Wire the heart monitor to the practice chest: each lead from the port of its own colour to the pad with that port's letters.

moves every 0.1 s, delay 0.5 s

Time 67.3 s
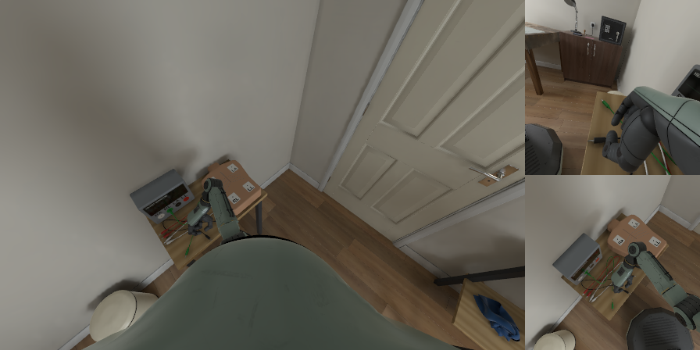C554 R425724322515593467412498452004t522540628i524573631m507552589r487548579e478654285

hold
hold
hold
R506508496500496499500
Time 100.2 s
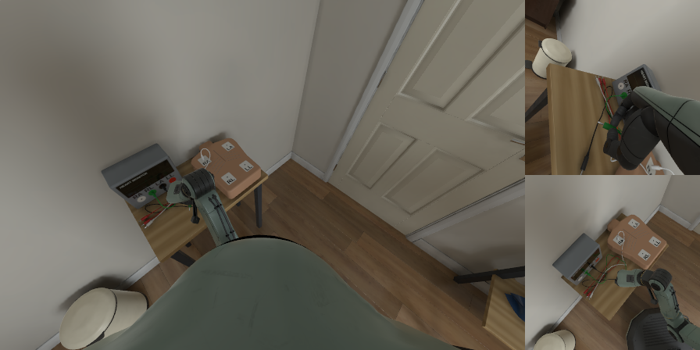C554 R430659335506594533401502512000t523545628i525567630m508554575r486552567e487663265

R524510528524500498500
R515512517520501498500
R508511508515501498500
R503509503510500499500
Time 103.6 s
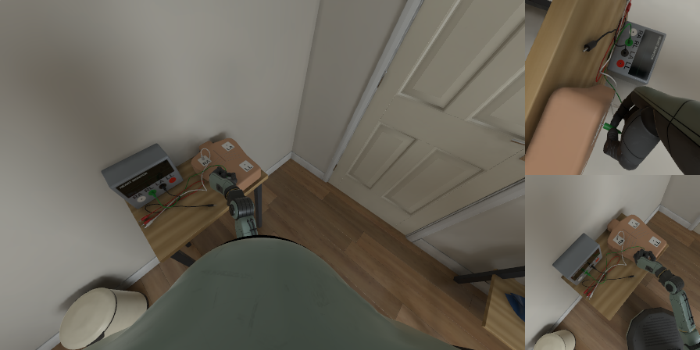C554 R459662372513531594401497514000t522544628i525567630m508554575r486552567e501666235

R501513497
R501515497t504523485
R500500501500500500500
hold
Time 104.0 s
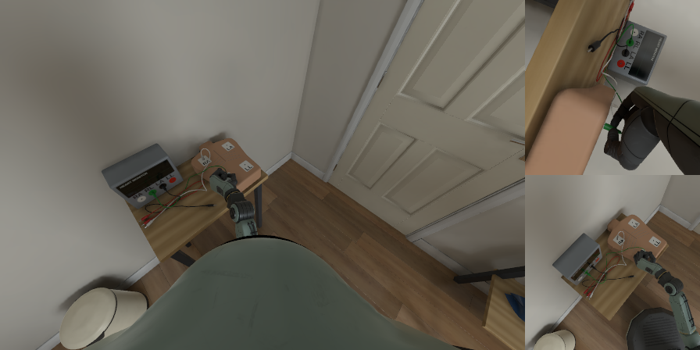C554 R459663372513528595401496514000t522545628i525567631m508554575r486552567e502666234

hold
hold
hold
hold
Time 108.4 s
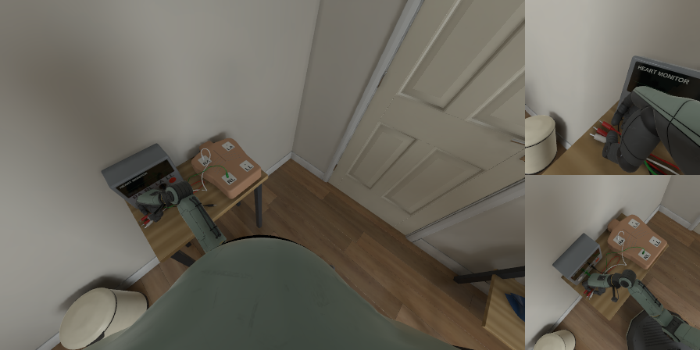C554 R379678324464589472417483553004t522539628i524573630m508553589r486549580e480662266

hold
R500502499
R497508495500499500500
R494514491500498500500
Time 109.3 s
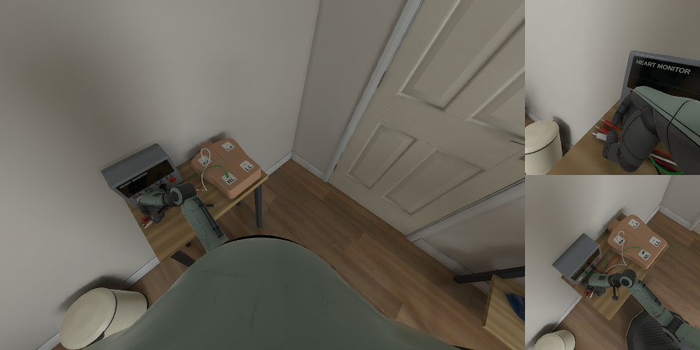C554 R378681323461586468417483554004t522539628i524573630m508553589r486549580e480662265

R510504494498500498500i499500501
R514505492498500496500i499500501
R517506490497500494500i499501502
R518506488497500495500
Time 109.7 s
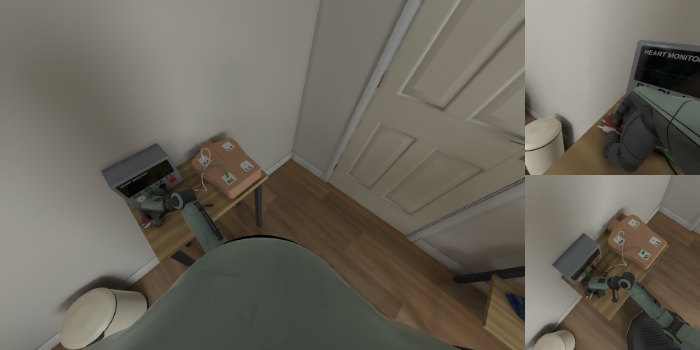C554 R378686321461586467417482553004t522539628i524573630m508553589r486549580e481663263

R518506488497500496500i499502503
R514504491
R510502494
R505498497i499501501
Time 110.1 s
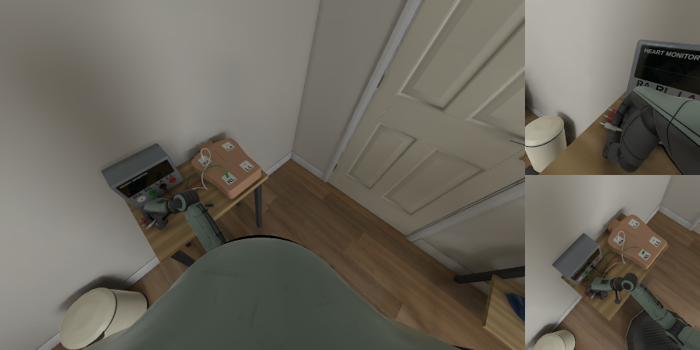C554 R382686318463586466417485553004t522539628i524572629m508553589r486549580e484664261

R500493500
R497486502501500501500i500500499
R497483502502500503500
R498489501i500499499
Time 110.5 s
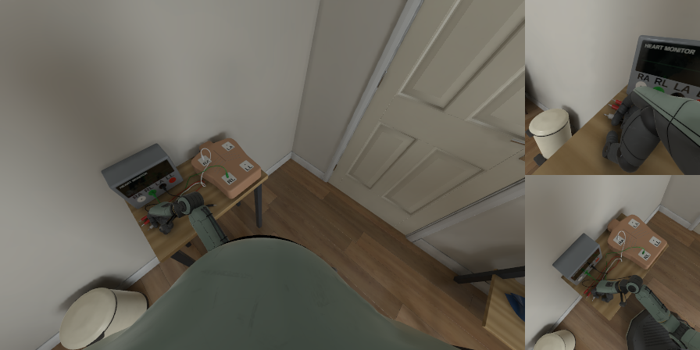C554 R389687314467587464416490554005t522539628i524574631m508553589r486549580e488665257

R499496501
hold
hold
hold
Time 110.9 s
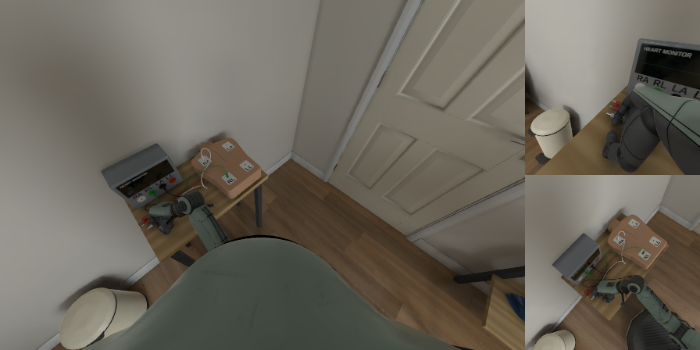C554 R390684313466587464416490554005t522539628i523574632m508553589r486549580e488665257

hold
hold
hold
hold
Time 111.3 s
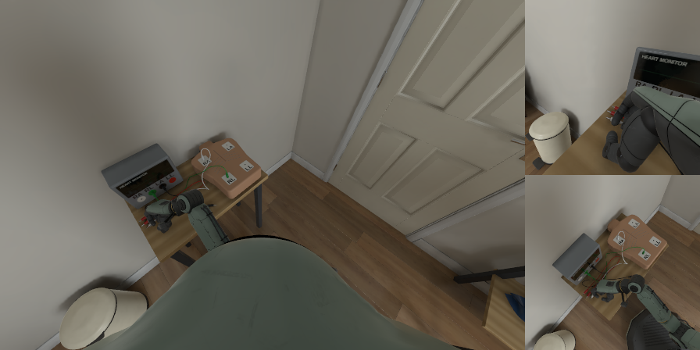C554 R390681314465587465416488554005t522539628i524573631m508553589r486549580e487665257

R496497506503500499500
R491494512506501498500
R487493516508502498500
R486494518509503498500
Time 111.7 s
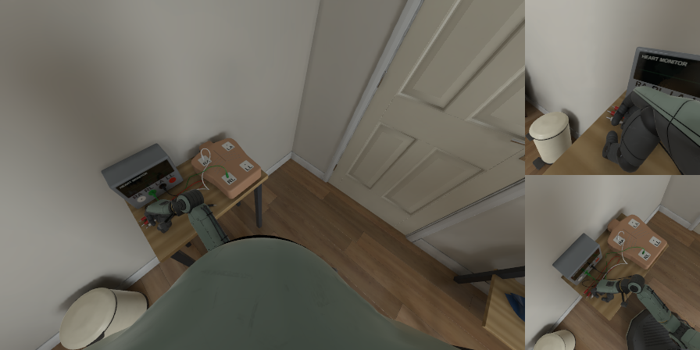C554 R390681314465587465416488554005t522539628i524573631m508553589r486549580e487665257

R488497515507502499500
R491501510504501499500
R494502507503501500500
R496502504502501500500
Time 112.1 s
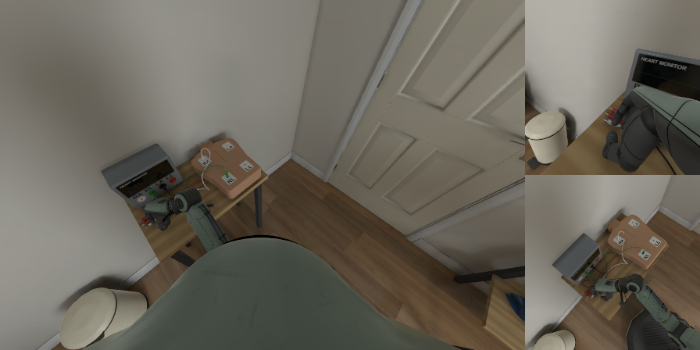C554 R388680316466589469417487553005t522539628i524573631m508553589r486549580e485664259

hold
hold
hold
R496508495
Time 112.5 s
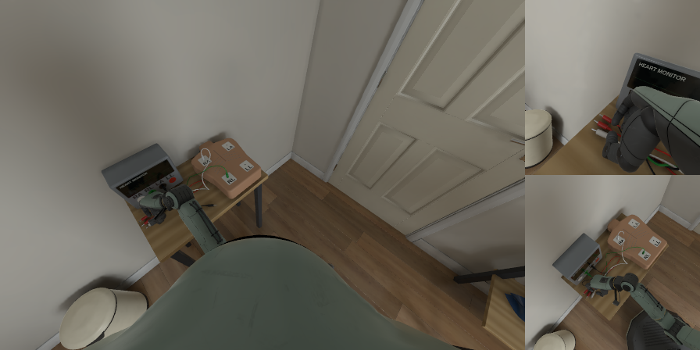C554 R382679323468592479418484554005t522539628i524573631m508553589r486549580e481663263

R492515491500501500500
R495516493
R499513496
R503509498
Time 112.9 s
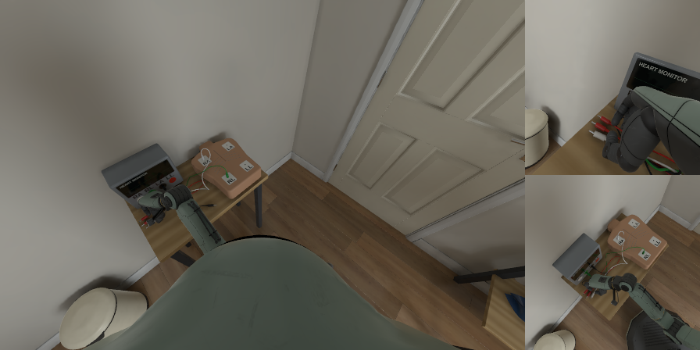C554 R381679324467592480418483555005t522539628i524573631m508553589r486549580e481663263

R506505497500498500500
R507502496500497499500
R507501496498497497500
R509500495496497494500
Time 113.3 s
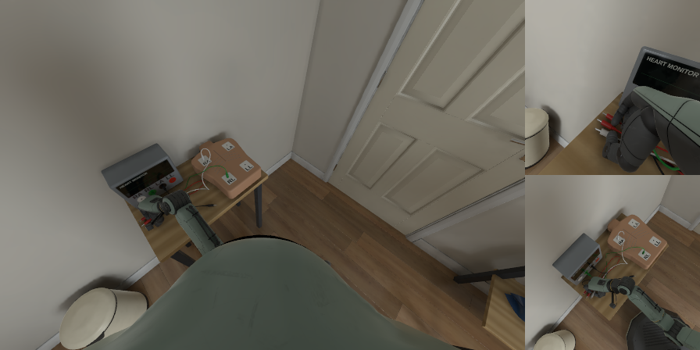C554 R379684322468593481418483555005t522539628i524573631m508553589r486549580e482663261

R510501494495497491500
R506503496494497489500
R502504498494497490500t500501500i500499499
R499503501497498494500t500504500
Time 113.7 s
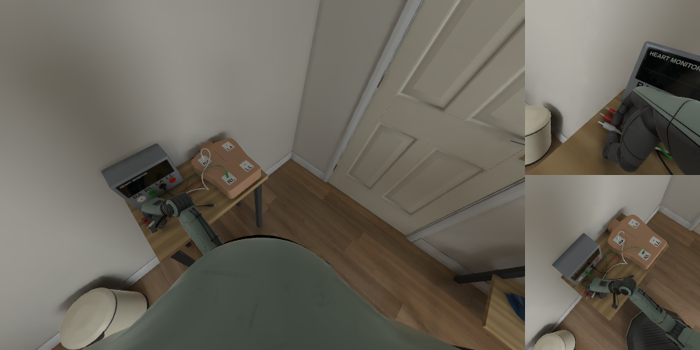C554 R381687321468593480417483554005t522539628i524573631m508553589r486549580e483664259

R498501502
R497501501
R497501501t500503501i500501501
R498500501
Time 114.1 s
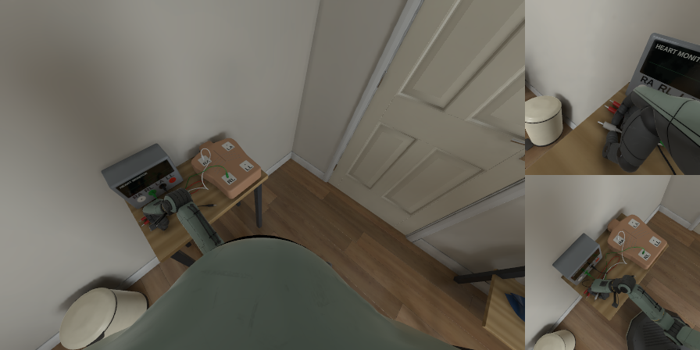C554 R385688318481594472414497551005t522539628i524573631m508553589r486549580e480663263

R499499501
R499496500t501506496i501492496m500500499r500500499
R500492500t502515490i503483490m500499496r500500496
R500484500t503517488i504482489
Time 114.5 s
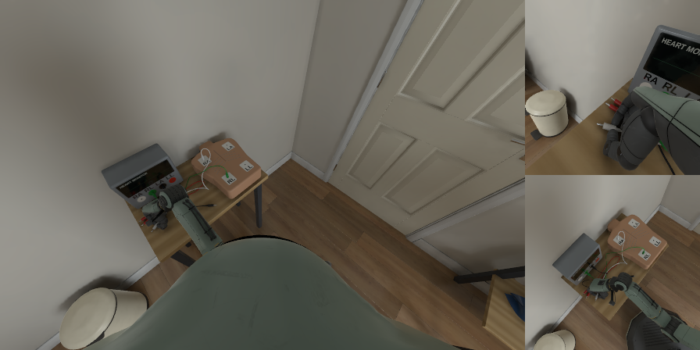C554 R385689318486594469413503549000t522543628i524572630m508553589r486549580e477661265

R500479500t502512493i503487494m500500496r500500496
R500485500499500500500t501509495i502490496m500500496r500500497
Rt501509496m500500496r500500497
Rm500500496r500501497
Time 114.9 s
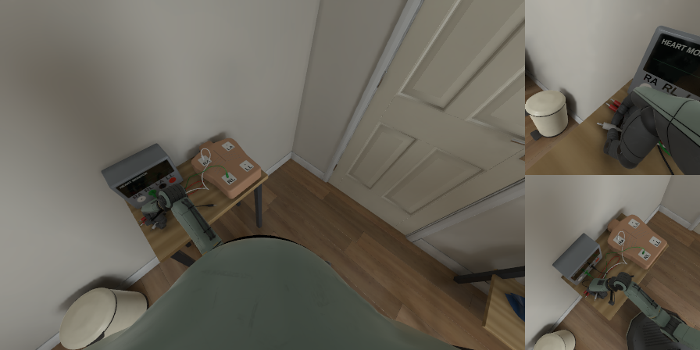C554 R385688318486594469413503549000t522545629i524572630m508553589r486549579e477661266

hold
R500499500500501500500m500500496r500501497
R500496500501506501500
R500494500502512501500m500501497r500501497
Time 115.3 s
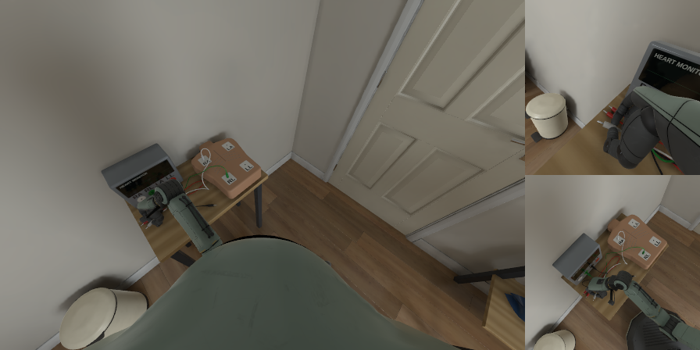C554 R385681318486594469413503549000t523546627i525570629m508552584r486549574e475660267

R500492501502519501500
R499490503502525502500t501512493i502488494m500502498r500501498
R497491505503527502500t501515491i502486492r500501499
R495493506503527502500t502517490i503484491
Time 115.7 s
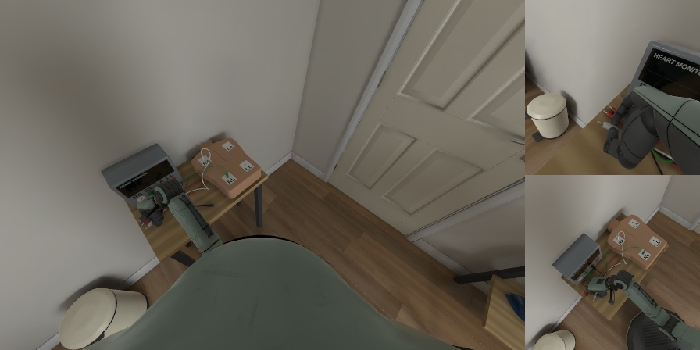C554 R385681319486594469413504550000t523546628i525570630m508552580r486550571e475660267

R494496508503527502500t503519488i504481489
R493497509503527501500t503522486i505479487
R492498510503527501500t503523485i505478486
R491500511503528502500t503524485i505477486
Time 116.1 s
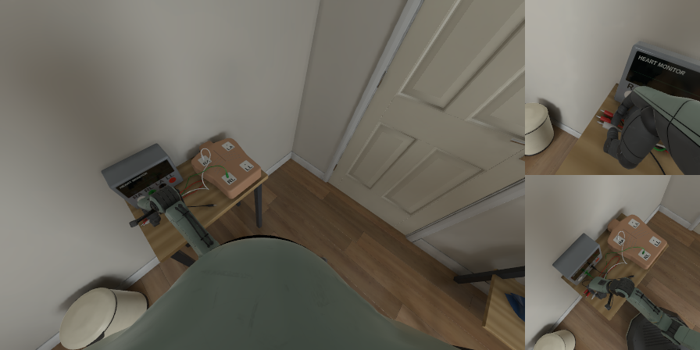C554 R384677320476594476430500572000t523546628i525570630m508554576r486551568e478662262

R491502511503528502500i505477485
R490502511503527501500
R490503510503527501500
R490504510503528501500
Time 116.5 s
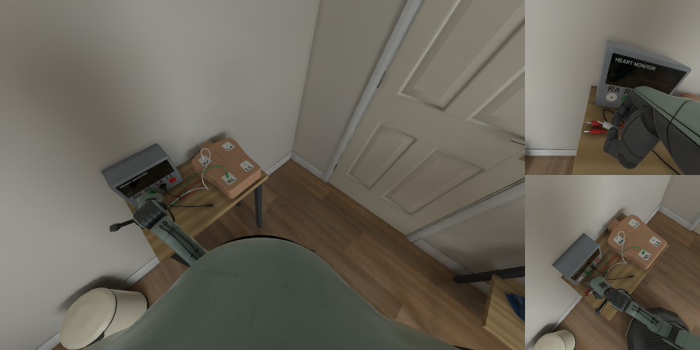C554 R381675324467594493466496594000t523546628i524569630m508554575r486551568e477663257

R491504509503528501500
R492504507503526502500
R493504506503523502500
R495503504502520501500
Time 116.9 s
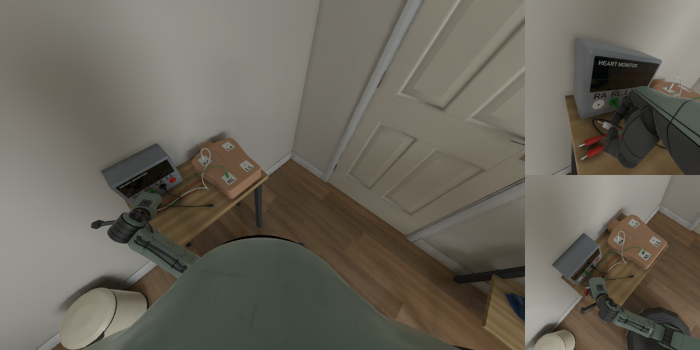C554 R377675330465593511508491599000t523546628i524569630m508554575r486551568e469661257

R497502502501516500500
R498502501501511500500
R499501501501507500500t503522486i505478486
R499500500500504501500t502519489i504481489m500500499r500501498
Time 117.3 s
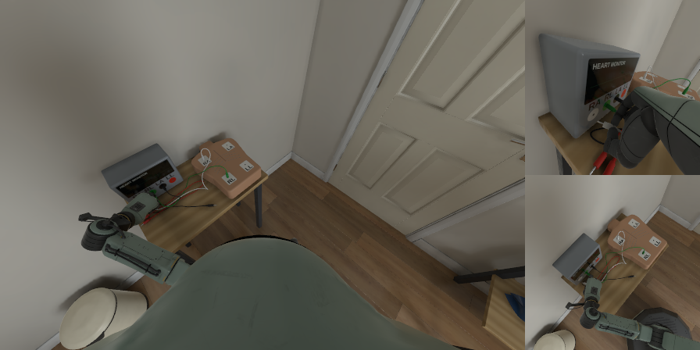C554 R373677335471591529548487587000t523546628i524569630m508554575r486551568e456655259

Rt501515492i503485492m500501498
R500500500t500511494i502489494
Rm500500499
Rt501511494m500499501r500500501
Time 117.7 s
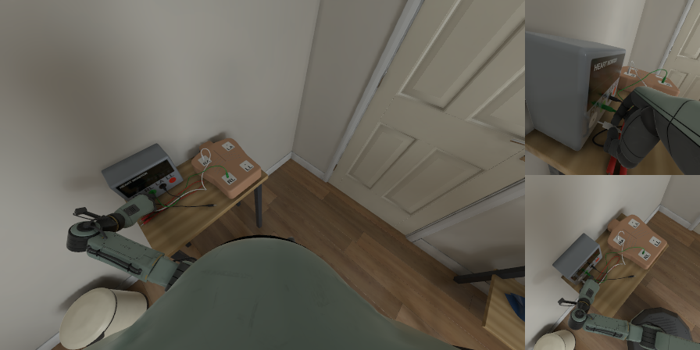C554 R372678336478590538568486572000t523546628i524569630m508554575r486551568e446649261

hold
hold
R500501502
R499501503
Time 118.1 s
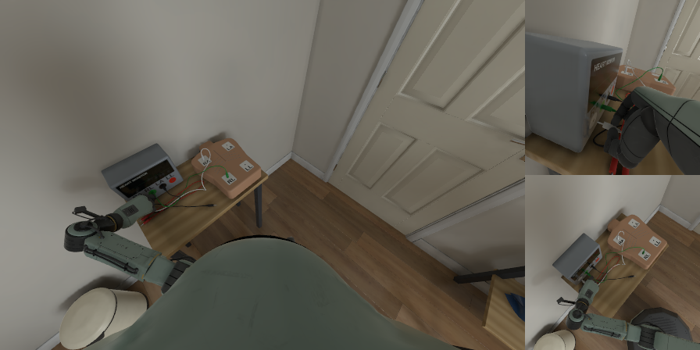C554 R372678336479590539571486569000t522546629i524569631m508555574r486552566e444648261

R498500503
R498500503
R498500503
R497500503
R496499503
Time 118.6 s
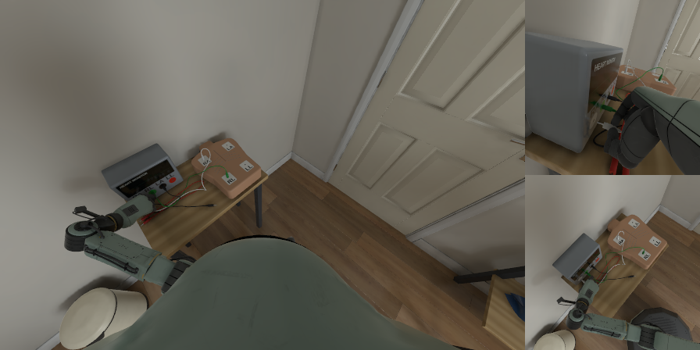C554 R372678337479590539571486569000t522546629i524569631m508554575r486552567e444648261

R497498502500501499500
R498499502
R498499501500500500500t502514492i503486492m500500501
R499500501t502516490i503484490
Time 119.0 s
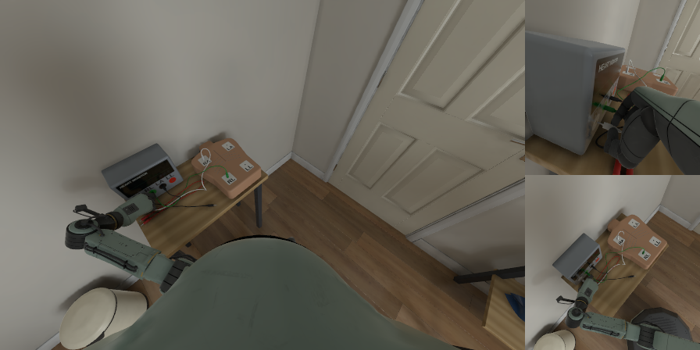C554 R371679338479590539571486569000t522546629i524569631m508554575r486552567e443647262

R499500501t503519489i504482489
Rt503521487i502480486
R498499500499500500500t504522486i501478485
R497498501496501496500t505521487i503479486
